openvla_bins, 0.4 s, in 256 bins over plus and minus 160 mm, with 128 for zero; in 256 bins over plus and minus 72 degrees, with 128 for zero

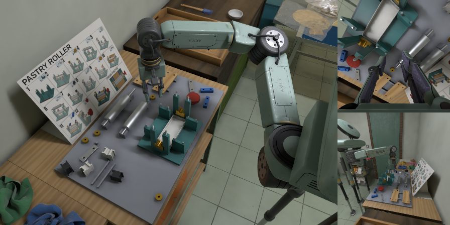R -55 -69 930, 1 63 77, -98 15 -11, 36. Camera 845, 0 -63 -77

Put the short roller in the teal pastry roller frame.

82 156 162 128 160 168 106
